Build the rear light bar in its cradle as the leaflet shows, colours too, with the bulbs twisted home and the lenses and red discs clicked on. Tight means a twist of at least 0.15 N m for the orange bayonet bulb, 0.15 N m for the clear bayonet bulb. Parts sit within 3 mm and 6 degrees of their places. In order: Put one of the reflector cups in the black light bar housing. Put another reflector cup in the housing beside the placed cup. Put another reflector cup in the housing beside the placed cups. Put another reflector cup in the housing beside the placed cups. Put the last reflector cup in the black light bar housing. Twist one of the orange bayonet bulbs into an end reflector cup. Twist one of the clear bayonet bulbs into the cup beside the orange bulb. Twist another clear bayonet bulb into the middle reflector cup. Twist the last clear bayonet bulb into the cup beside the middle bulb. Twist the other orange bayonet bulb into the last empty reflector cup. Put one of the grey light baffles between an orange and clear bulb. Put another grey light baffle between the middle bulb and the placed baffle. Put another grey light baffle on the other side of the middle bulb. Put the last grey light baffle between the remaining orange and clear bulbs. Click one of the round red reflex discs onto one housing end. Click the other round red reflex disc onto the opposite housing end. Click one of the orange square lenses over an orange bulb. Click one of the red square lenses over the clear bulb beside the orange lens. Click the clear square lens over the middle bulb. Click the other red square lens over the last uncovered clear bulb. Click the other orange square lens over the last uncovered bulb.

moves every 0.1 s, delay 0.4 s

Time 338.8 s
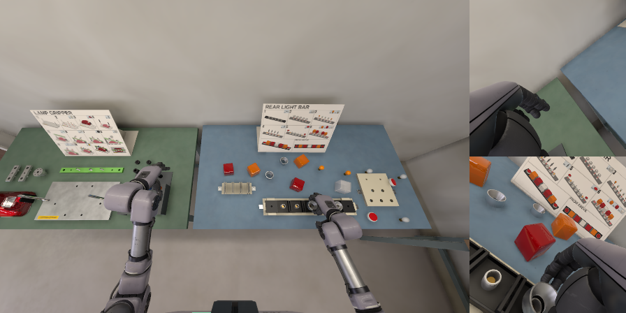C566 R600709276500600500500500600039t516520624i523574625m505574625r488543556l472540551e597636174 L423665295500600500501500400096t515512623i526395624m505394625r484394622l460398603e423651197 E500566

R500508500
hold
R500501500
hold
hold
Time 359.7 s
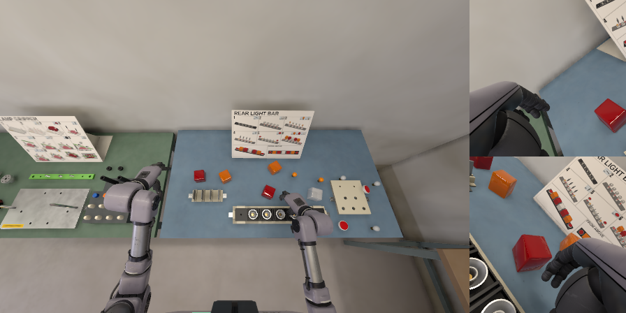C566 R566703275500600499466500594051t515513624i523580625m505580625r489540566l473538559e563646173 L424664296500600500500500400096t515512623i526395624m505394625r484394622l460398603e421650198 E500566

hold
hold
hold
hold
R503493502
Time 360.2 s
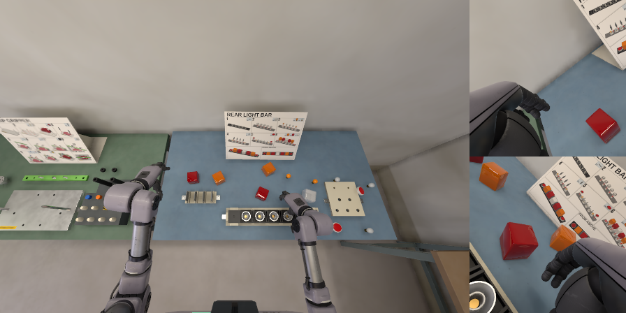C566 R563702273500600499466501594051t515513624i523580625m505580625r489540566l473538559e563645172 L421663293500600500500500400096t515512623i526395624m505394625r484394622l460398603e422648195 E500566

R508486506500499500500
R521487515500498500500
R534494524500496500500
R544498529500496500500
R546499531500496500500
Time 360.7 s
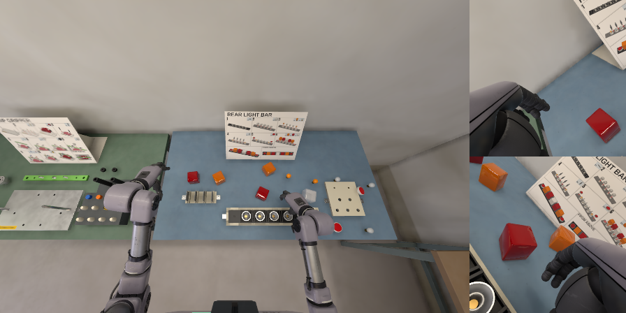C566 R564701274500600499466501594051t515513624i523580625m505580625r489540566l473538559e564645172 L421663293500600500500500400096t515512623i526395624m505394625r484394622l460398603e422648195 E500566

R544500530500496500500
R543500530500495500500
R545500531501495500500
R545500531501496500500
R542501528500496500500
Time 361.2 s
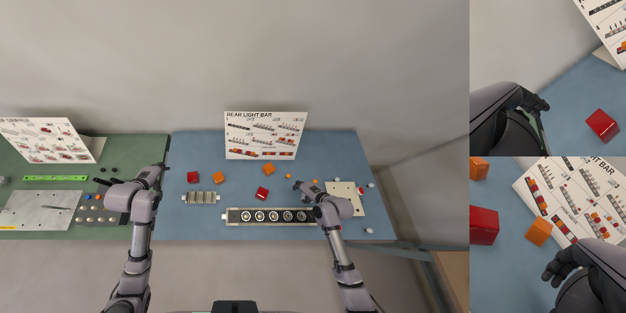C566 R583698287500600499459501591051t515513624i523580625m505580625r489540566l473538559e589642184 L421663293500600500500500400096t515512623i526395624m505394625r484394622l460398603e422648195 E500566

R539503526500496500500
R527509518
R513514509500499499500
R503511502
hold
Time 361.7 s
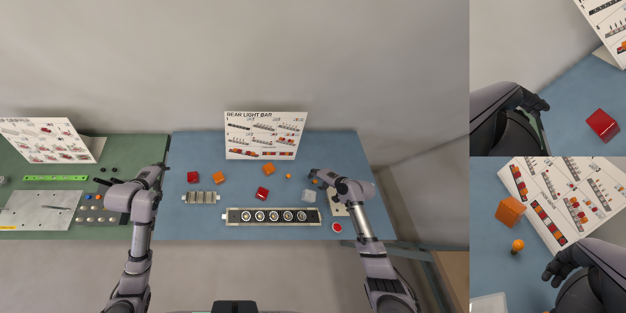C566 R606699303499600499452501588051t515513624i523580625m505580625r489540566l473538559e604635203 L421663293500600500500500400096t515512623i526395624m505394625r484394622l460398603e422648195 E500566

hold
hold
hold
hold
R499506500501500500500t500504500i500497500m500497500
